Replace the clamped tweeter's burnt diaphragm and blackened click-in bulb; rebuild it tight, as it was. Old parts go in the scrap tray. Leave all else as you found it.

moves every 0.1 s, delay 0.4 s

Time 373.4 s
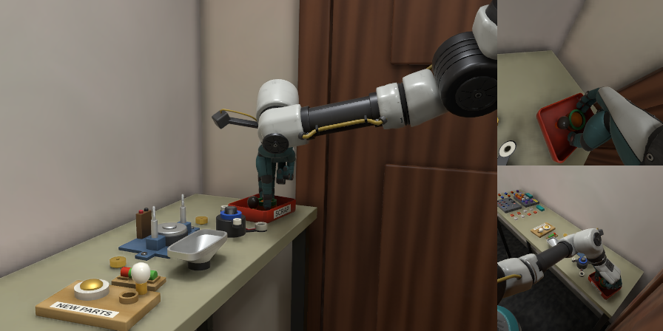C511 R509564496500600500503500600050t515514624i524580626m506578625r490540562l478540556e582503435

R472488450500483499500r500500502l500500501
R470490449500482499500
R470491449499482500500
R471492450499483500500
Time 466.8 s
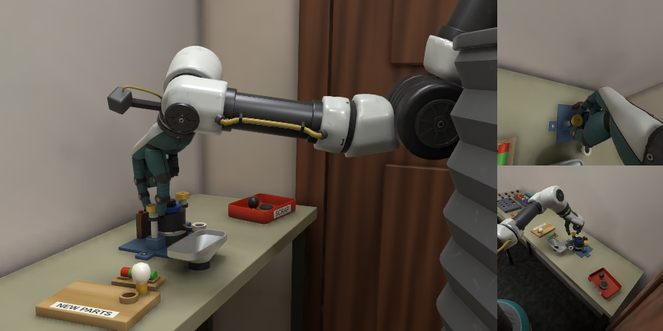C511 R463555442500600500426500567017t515525624i515568626m506544566r490542557l478542553e561517413

R500497499499453500500r500500502
R500496499499468501500m500500502r500500501
R500497499499487501500
hold
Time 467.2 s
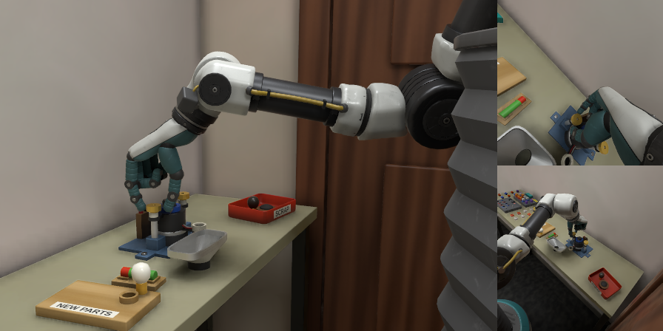C511 R463555442501600501400501501017t515525624i515569626m507544572r490540564l478540557e564512430

Rl501499501
R501499499500500500500
Rt500504500i500494500
hold
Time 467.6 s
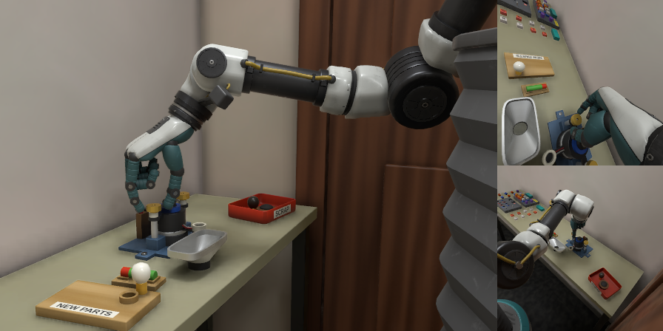C511 R463554442500600500407500464017t515525624i515569626m507544574r490540566l478540559e562508435

Ri500494500
Rt500503500i500499499
Rt500503500
R501498499t501501500i501495499
